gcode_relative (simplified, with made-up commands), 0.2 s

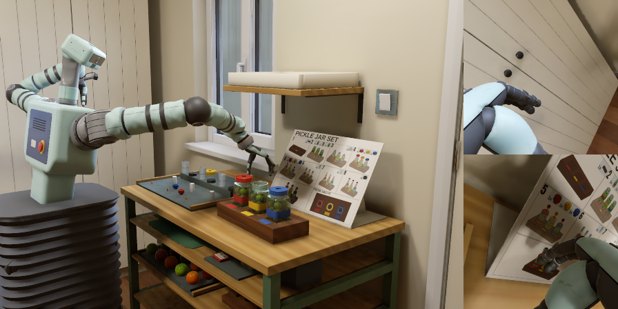R 640 -370 117, -1 0 -100, 77 -64 0, 70, tips 12 -2 105, 20 81 105, 5 80 105. L 305 468 346, 0 -1 -100, -41 -91 1, 81, tips 13 10 103, 18 -89 104, 3 -90 105. Base. Camera -529 -1642 525, 62 76 -19, 78 -63 -1

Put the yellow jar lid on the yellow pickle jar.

T1 G91 G1 X0.3 Y-3.0 Z-1.6 A0.0 B0.0 C0.0 S70.4
T2 G91 G1 X0.6 Y-2.1 Z0.7
M100 (base) -1.4 4.5 1.2
